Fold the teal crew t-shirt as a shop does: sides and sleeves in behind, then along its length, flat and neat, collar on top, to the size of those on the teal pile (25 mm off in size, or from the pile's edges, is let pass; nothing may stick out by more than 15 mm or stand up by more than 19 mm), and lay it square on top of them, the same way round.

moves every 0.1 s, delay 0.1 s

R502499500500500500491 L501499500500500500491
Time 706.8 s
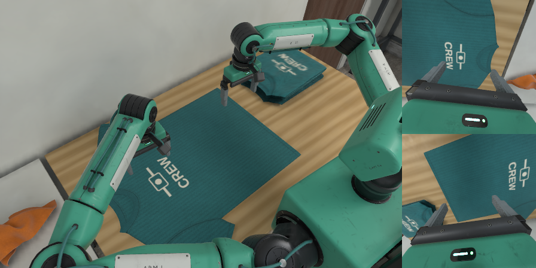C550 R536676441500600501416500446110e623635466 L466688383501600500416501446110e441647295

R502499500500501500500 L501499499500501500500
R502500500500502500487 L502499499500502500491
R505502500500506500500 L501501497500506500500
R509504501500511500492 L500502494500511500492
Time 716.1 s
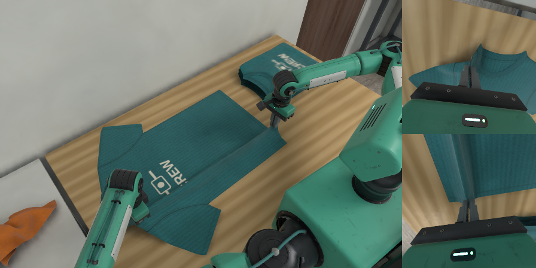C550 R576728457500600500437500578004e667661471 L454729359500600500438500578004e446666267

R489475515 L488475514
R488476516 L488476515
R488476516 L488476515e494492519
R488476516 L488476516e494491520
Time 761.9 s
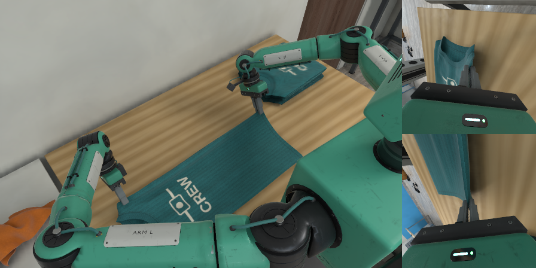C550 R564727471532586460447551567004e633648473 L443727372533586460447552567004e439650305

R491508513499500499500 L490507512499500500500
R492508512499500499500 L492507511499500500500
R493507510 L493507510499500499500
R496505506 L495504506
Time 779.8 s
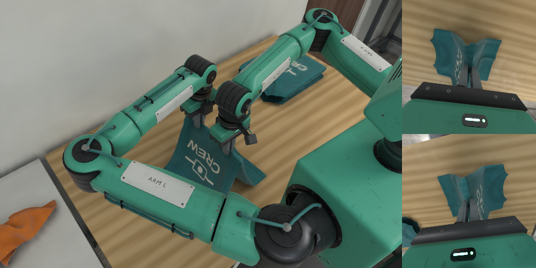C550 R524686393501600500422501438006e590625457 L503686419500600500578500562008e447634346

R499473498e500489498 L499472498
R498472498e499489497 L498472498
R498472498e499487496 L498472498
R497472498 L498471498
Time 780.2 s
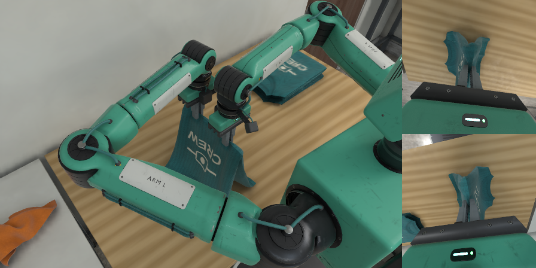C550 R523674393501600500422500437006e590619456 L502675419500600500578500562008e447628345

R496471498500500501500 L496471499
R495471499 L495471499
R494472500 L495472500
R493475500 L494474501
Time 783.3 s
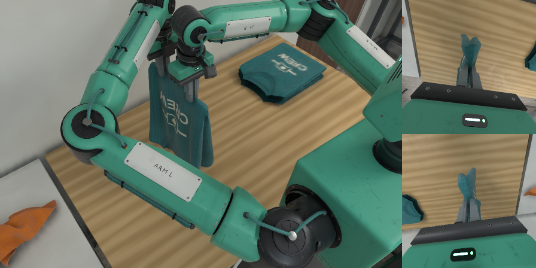C550 R498648410500600499422499437006e582609446 L477648436500600500578500563008e452614349

hold
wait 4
B501498500
B505492500
B512481500
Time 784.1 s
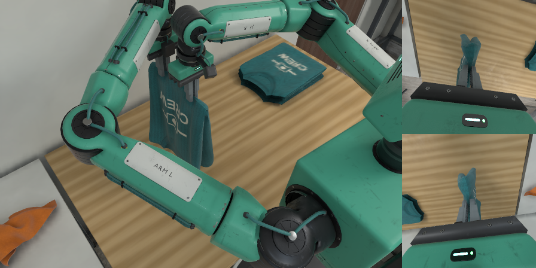C550 R498648410500600500422500437006e582609447 L477648436500600501578500563008e452614349

L503499503 B519470500
B525461500
B529454500
B531449500
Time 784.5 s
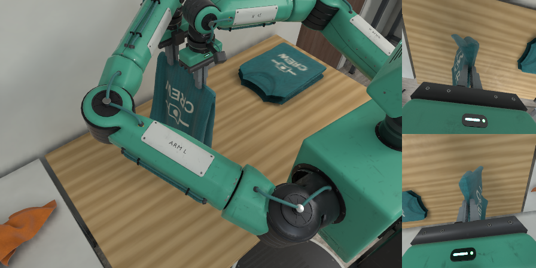C550 R505648426500600499422499437006e588609460 L484648452500600500578500563008e458614363

B532448500
B532449500
B530452500
B527458500
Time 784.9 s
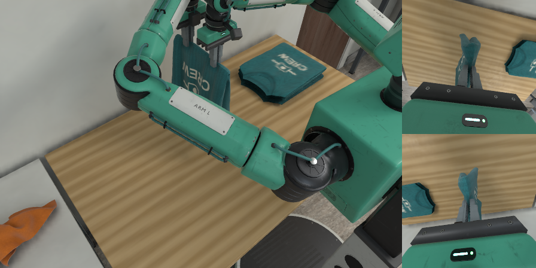C550 R515648447500600499422499437006e599609483 L494648473500600500578500563008e469614385

B522466500
B515476500
B508487500
hold
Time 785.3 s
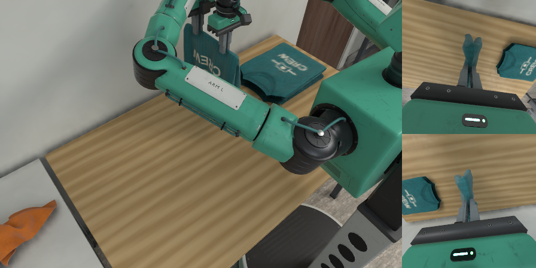C550 R524648465499600499422499437006e606609499 L503649491500600500578500563008e476614402

hold
hold
hold
hold
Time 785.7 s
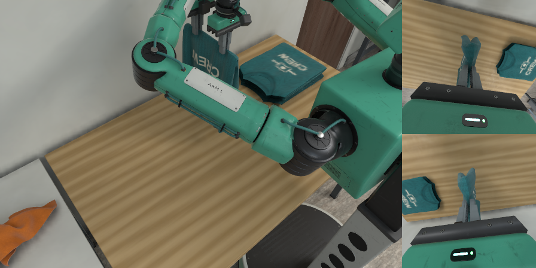C550 R523648463500600500422500437006e607609501 L502648490500600501578499563008e477614403

hold
hold
hold
hold
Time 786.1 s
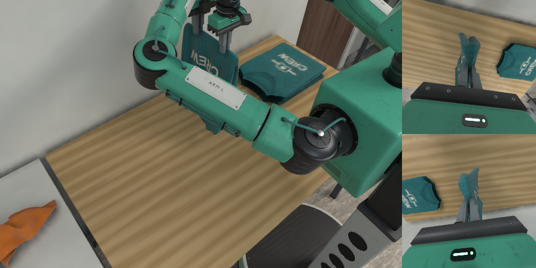C550 R523648464500600499422499437006e607609501 L502648491500600500578500563008e477614403

hold
hold
hold
hold
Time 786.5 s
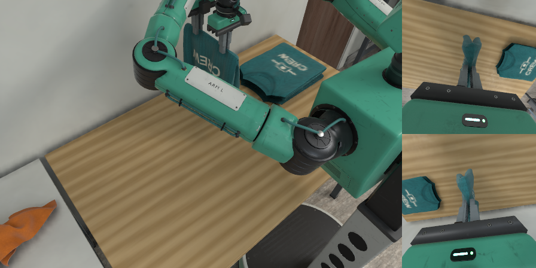C550 R523648464500600499422499437006e607609501 L502648490500600500578500563008e477614403

hold
hold
hold
hold
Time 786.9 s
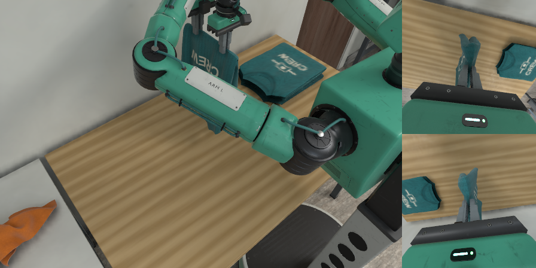C550 R523648464500600499422499437006e607609501 L502648490500600500578500563008e477614403

hold
hold
hold
hold
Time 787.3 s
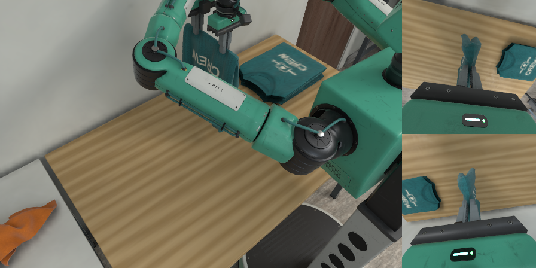C550 R523648464500600499422499437006e607609501 L502648490500600500578500563008e477614403

hold
hold
hold
hold
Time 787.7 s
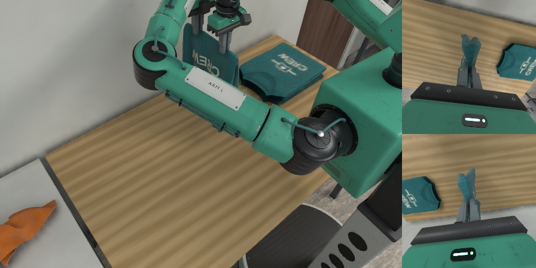C550 R523648464500600499422499437006e607609501 L502648490500600500578500563008e477614403

hold
hold
hold
hold
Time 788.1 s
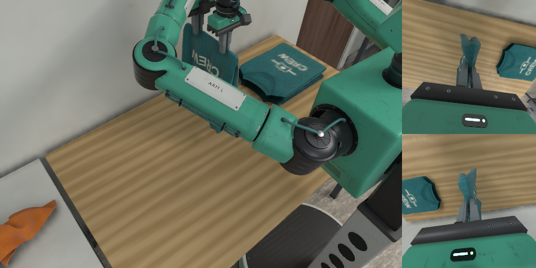C550 R523648464500600499422499437006e607609501 L502648490500600500578500563008e477614403

hold
hold
hold
hold
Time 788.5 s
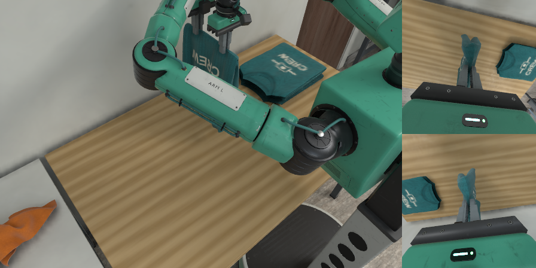C550 R523648464500600499422499437006e607609501 L502648490500600500578500563008e477614403

hold
hold
R503499500 L502499500
R504500501 L504500501
R505501503 L505501502
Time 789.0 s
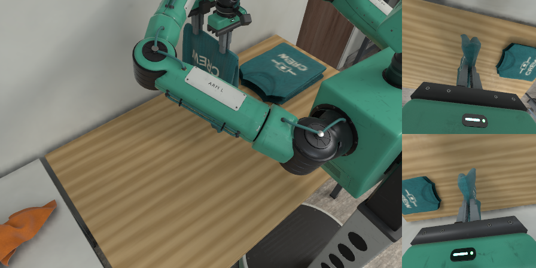C550 R523648464500600499422499437006e607609501 L502648490500600500578500563008e477614403

R507503505 L508502505500500501500
R510504506499500501500 L510504507499500501500
R513505509 L512505509499500501500
R515506511499500501500 L515506511
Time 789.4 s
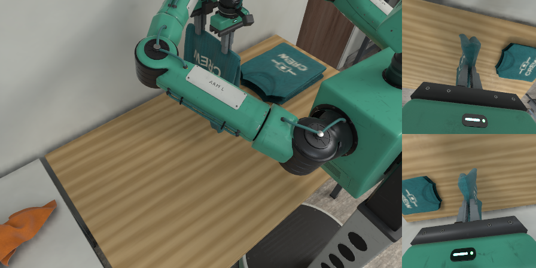C550 R526649466499600499422499437006e610610503 L505650493499600500578501563008e478614406

R517508513499500501500 L517507513499500502500
R519509514499500502500 L519508514
R521509515499500502500 L520509515499500502500
R521509515 L521510515e514501521
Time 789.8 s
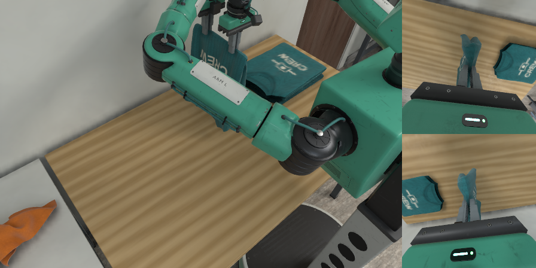C550 R532653472497600498423496437006e617613510 L511654498498600498578503563008e482615413

R521509515499500501500 L521509515499500501500e515500521
R521509516498500502500 L521508515499500502500
R521509516 L521509516499500502500
R521509516499501501500 L522510516
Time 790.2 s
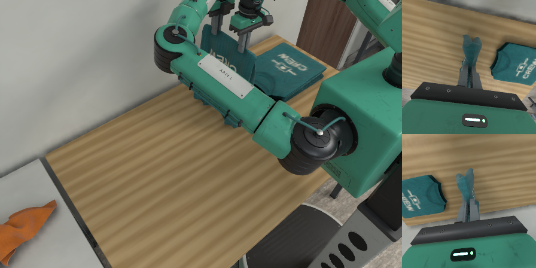C550 R541658479495600496423493437006e628617517 L520658505495600496578506563008e488615421

R521508516499501501500 L521509516499500501500
R521508515499500501500 L521508515499500502500
R522508515499500502500 L521508515499500502500e521502521
R522508515499500502500 L521507515499500502500e523500521
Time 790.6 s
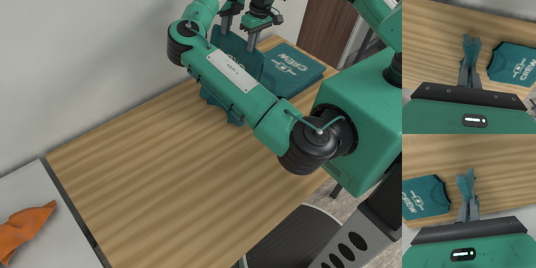C550 R550662486493600494422491438006e639621522 L529663512493600495577509563008e496618430

R521507516498500501500 L521506516499501502500
R521506516498500501500 L521506515499501502500
R520505516499500502500 L521506515499500502500
R521505515499500502500e528506505 L521505515
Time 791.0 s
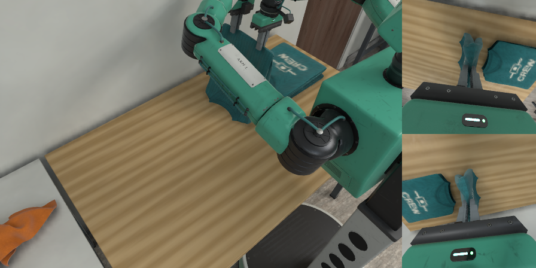C550 R559666493491599492423488438006e651626525 L538666520491599493578512562008e505618438

R521504515499500501500 L521504515499500502500
R521504515499500501500 L521503515499500502500
R520504515499500502500 L521503515499500502500
R519503515498500502500 L519503515499500502500
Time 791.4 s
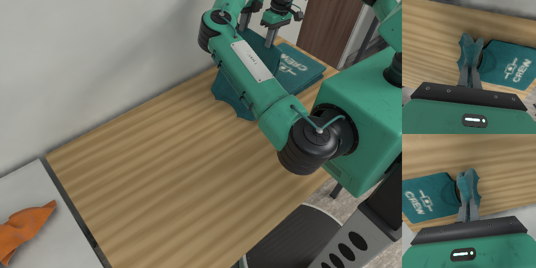C550 R569668500488599490423485438006e664628527 L547669527488599491577515562008e517620446

R518502513 L517503513499500502500
R516502511499500501500 L515502510
R512501508 L512500508499500501500
R509500506499500501500 L510499506
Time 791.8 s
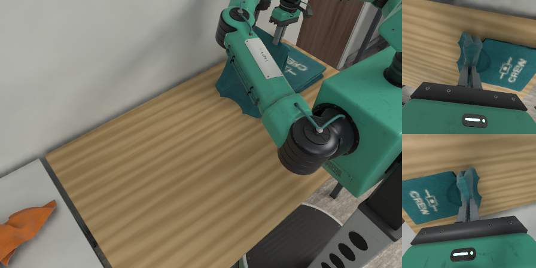C550 R576670506486598488423482438006e674631527 L555670533486598489577518562007e529622452

R506500504 L507500503500500501500
R504499503 L504500501
R502499500 L501499500
R501499499
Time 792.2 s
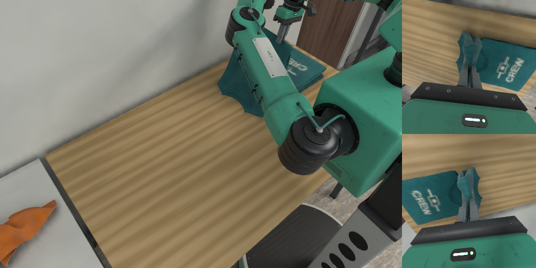C550 R580670510485598487424480438006e678633527 L559671536485598488576519562007e536622454

L500499498
hold
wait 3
R499499498500500501500
R498499497 L499498497e504498501
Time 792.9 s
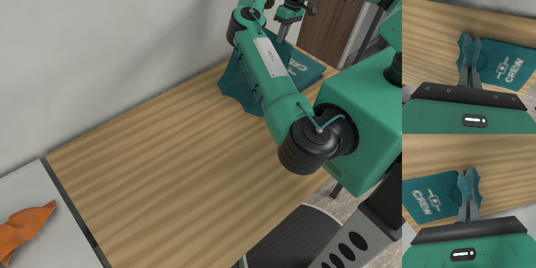C550 R580670510485598487424480438006e679633527 L559671537485598488576519562007e536622455

L499498496
hold
hold
hold
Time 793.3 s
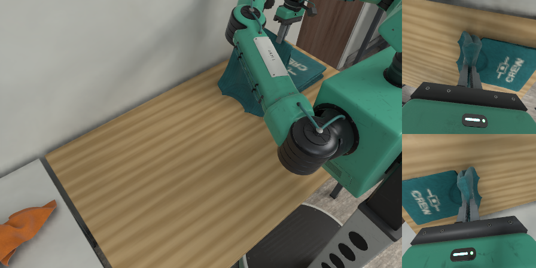C550 R580670510484598487424480438006e679633527 L559671536485598488576519562007e536621454

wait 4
R499499498 L499499498
R498499497 L498499497 B500498500
R497499496 L497499496 B501497500
R497499496 L497499495 B501496500
